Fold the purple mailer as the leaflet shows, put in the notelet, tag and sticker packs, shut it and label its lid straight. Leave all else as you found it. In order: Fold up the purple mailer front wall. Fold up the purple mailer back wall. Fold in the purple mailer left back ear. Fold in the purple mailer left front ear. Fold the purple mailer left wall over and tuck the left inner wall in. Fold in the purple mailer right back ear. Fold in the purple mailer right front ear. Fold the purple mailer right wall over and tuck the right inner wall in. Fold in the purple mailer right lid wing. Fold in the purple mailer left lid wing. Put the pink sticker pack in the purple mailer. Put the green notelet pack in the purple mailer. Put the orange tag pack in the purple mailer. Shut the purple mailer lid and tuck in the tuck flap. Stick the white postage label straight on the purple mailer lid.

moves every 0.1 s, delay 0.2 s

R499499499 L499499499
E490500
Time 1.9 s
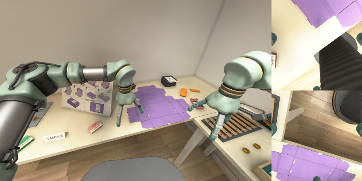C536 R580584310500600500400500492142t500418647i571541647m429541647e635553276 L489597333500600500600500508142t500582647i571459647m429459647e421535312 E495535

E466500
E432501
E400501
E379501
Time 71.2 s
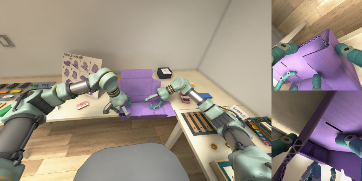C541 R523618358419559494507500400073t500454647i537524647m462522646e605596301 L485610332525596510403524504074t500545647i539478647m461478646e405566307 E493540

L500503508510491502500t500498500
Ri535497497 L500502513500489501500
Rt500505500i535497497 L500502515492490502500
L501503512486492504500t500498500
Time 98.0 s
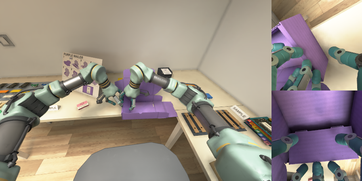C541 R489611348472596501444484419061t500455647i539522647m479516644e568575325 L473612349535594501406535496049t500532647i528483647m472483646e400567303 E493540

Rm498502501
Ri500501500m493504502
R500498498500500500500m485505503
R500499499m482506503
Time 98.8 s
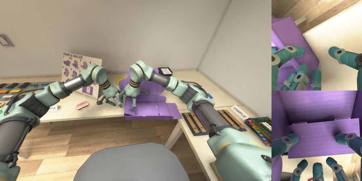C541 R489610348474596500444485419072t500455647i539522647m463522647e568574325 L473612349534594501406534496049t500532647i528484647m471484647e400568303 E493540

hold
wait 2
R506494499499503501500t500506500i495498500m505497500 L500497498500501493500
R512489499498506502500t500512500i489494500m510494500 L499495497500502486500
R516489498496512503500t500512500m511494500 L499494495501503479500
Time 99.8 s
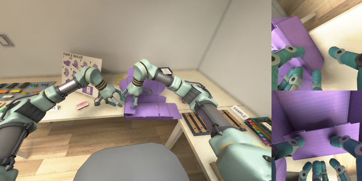C541 R494607347470596499435479427046t500470647i527516647m473516647e574575324 L474610347553585500415553499049t500532647i528484647m471484647e394576297 E493540

R514501498491523506500t500504499i495497498m505497498e514521490 L510498499501500474500
R511503498490522507500t500514493i482489490m519489490 L512500499501500474500
R508505498490521508500t500525486i470482478m531482478 L514502499500500474500
R505507499489521509500t500530480i465480470m535480469 L517504499500500475500
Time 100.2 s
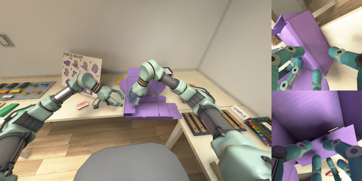C541 R498607347464593498421469448020t500482646i516509646m484509646e578582321 L476609347574567500433574500049t500532647i528484647m471484647e392587291 E493540

R503509499489521510500t500522485i474486477m526486476 L519507499500500476500
R502509499489521510500t500516489i480489484m520489483 L516509499501500482500
R502510499489520510500t500489505i510506507m491505506 L510511499500499488500
R501511499489519510500t500491504i508504505m492504505 L505511499
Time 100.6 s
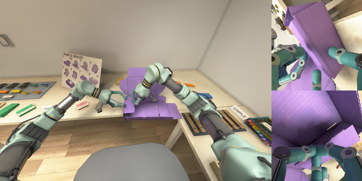C541 R500609347455589497415456471000t500493641i505502639m495502640e581590317 L482610347589545500455589500049t500532647i528484647m471484647e395599287 E493540

R500511499490518509500i508504505 L502511499
R498511498493513507500t500501499i502501501m498500501 L502508499500500499500
Rt500513493i491494494m509493494
Rt500522486i480488484m519487484 L501505500m501502499
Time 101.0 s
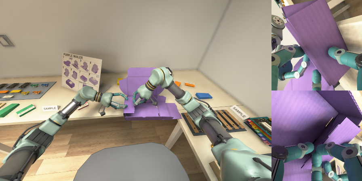C541 R500611348445583498417445494004t500485645i507503641m494504641e582598313 L483613348592538501462592500049t500532646i528482647m472482647e396603286 E493540

Rt500523484i476486478m524486478 Lt500502501i500503500m501504499
R497506499499499499500t500516490i482490486m518490486 Li500505500
R497505499499499499500t500509495i488495493m511494493 Li500506499m500506499
Rt500503499i495499499m505498499
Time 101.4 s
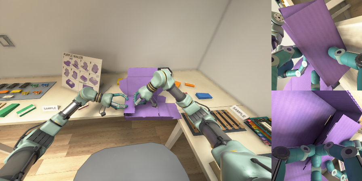C541 R500612348442582499418442499000t500492641i506501638m495501638e582600312 L483613348593538501462593500051t500532647i528480647m472480647e396603286 E493540

Rt500497501i502503503m497502503 Lt500501500i500507499m500507499
Rt500492503i509506506m490505506 Li500507499m500507499
Li500508499m500508499
Rt500497501i508504505m492504505 L500502499
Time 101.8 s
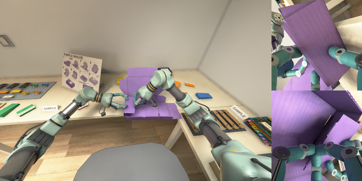C541 R500612348442582499418442499000t500489643i506502639m495502639e582599313 L483613348593537501463593500051t500533647i528481647m472481647e396603286 E493540

R497504498t500512495i494496497m506496497 L499497499t500498499i498506499m502506499
R497502498t500524486i482489485m518489485 L495493500t500492498i492507498m507507498
R498501498t500527482i475485477m525485477 L484493502498500501500t500487496i486509495m513509495
Rt500518488i480489483m520488483 L475495506494500501500t500487496i485509494m515510494
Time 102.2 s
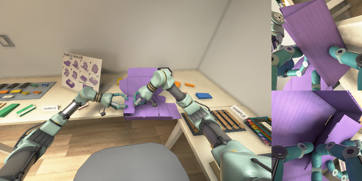C541 R500612348443582499418442499000t500491642i507502639m494502639e582600312 L483613348593537501463593500050t500533646i528483646m472483646e396603286 E493540

Rt500512492i486493490m513492490 L475500511488500500500t500494498i491506497m509506497
Rt500506496i493497496m507496496 L480505517482500500500t500510503i510496503m490497503
R501498499t500500499i500501501m500500501 L487507524480500500500i516493505m484495505
Rt500494502i507505505m492504505 L493506531482500500500i514493504m481494505
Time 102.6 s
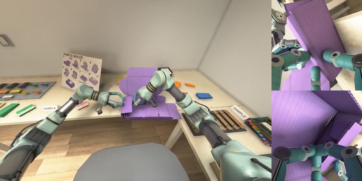C541 R500612347443582498418443499000t500492642i506501639m495502639e582600312 L477612350593538498462592493023t500522643i516490642m486488642e395599288 E493540

Rt500492503i510507506m490506506 L498503535488500500500i505497502m488498503
Rt500495502i507505504m493504504 L503498534i499500500m496500501
Rt500508496i490495494m510495494 L512495525m499502500
Rt500522487i474485479m526485479 L520493515m501502499
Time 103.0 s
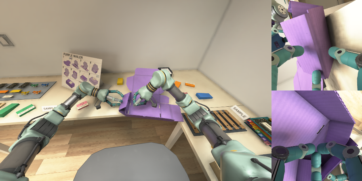C541 R500612347443582498418443499012t500486644i513506644m488506644e582599312 L475614359593536491463590477053t500532646i530483647m468481648e404593297 E493540

Rt500527481i468482470m532482470 L524494506m502502499
Rt500519486i476487478m524487477 L524498502m501502500
Rt500513491i483490487m518491486 L518504499m500502500
Rt500507495i490494493m511494492 L512508498m498504501
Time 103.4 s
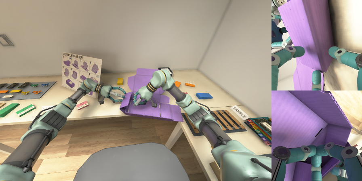C541 R500612347443582498418443498000t500493641i505502638m495502639e582599312 L480612365593536491463590476050t500533646i528484647m472482646e409590301 E493540

Rt500501499i497498498m504498498 Lm497505501
Rt500496502i504502503m497503503 L505508497m497505502
Rt500491504i510506506m490507506 Lm494509502
hold
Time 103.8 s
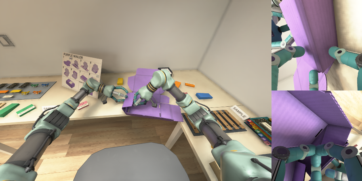C541 R501612347443582498418443499000t500490642i507501639m495501639e583599312 L483613365593536492463590476049t500533646i528484647m476478645e411591301 E493540

Rt500502499i498499499m500502500 Lm493512502
R499499500t500517491i480490487m516493489 L505505496m493513502
Rt500527482i468483473m527486476 Lm493514502
Rm525487477 Lm493516501
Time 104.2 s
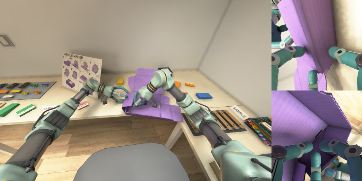C541 R501612347443582498418443499007t500486644i512504643m492502641e583600312 L483613365593535492464590477050t500533646i528484647m475476646e411592301 E493540

Rt500515490i482490485m518492486 Lm492516501
Rt500509495i489494492m512496493 Lm492517501
Rt500503498i496498497m505500498 Lm492518500
Rt500497501i503502502m498505503 Lm491518500
